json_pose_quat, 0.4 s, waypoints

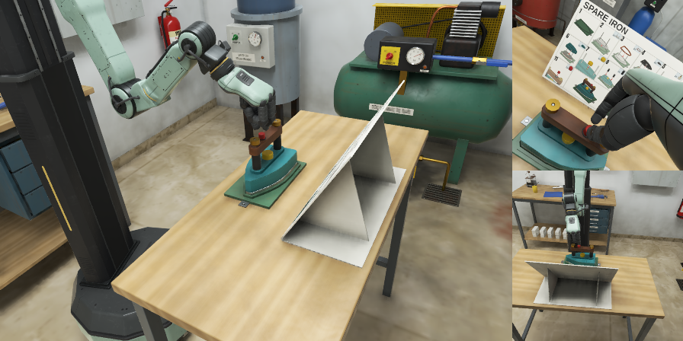R 617 -127 1005, 3 15 -99, 97 -24 0, 0, tips 19 43 149, 22 69 150, 8 52 89, -13 48 80. Base. Camera 810 -1003 1433, -20 82 -54, 98 20 -7
{"arm": {"position": [0.617, -0.127, 1.005], "rotation": [0.050, -0.785, -0.614, -0.061], "gripper": 0.000, "thumb": [0.019, 0.043, 0.149], "index": [0.022, 0.069, 0.150], "middle": [0.008, 0.052, 0.089], "ring": [-0.013, 0.048, 0.080]}, "base": [0.000, 0.000, 0.000]}

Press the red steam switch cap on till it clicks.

{"arm": {"position": [0.575, -0.118, 1.049], "rotation": [0.125, -0.772, -0.603, -0.161], "gripper": 0.019, "thumb": [0.019, 0.027, 0.149], "index": [0.019, 0.084, 0.150]}}
